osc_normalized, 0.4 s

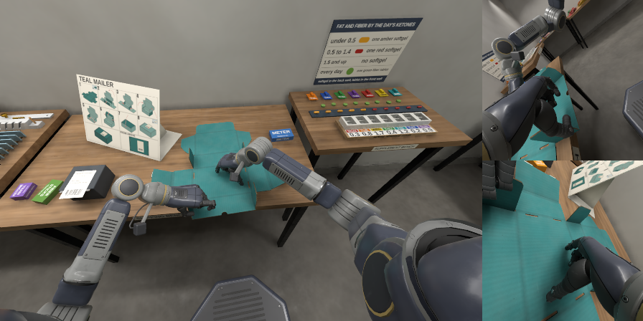R 527 -31 13, 0 -1 -100, 64 77 -1, 72, tips 15 -12 123, 14 106 123, 6 43 75, -10 40 66, -21 39 60. L 376 75 49, 0 -25 -97, 0 97 -25, 28, tips 17 -17 107, 16 -77 107, 6 -43 75, -10 -40 66, -22 -39 59. Base. Head -9 50. Camera 104 -13 622, 63 -10 -77, -16 -99 0

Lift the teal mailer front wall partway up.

[0.002, 0.004, 0.000, 0.000, 0.000, 0.000, -0.52, 0.000, 0.000, 0.000, 0.006, 0.000, 0.004, 0.000, 0.000, 0.000, 0.000, 0.000, 0.000, 0.000, 0.000, 0.000, 0.224, -0.011, 0.161, 0.000, 0.000, 0.000, 0.41, 0.000, 0.000, 0.000, 0.000, 0.000, 0.000, 0.000, 0.000, 0.000, 0.000, 0.000, 0.000, 0.000, 0.000, 0.000, 0.000, 0.000, 0.000, 0.000, 0.000]
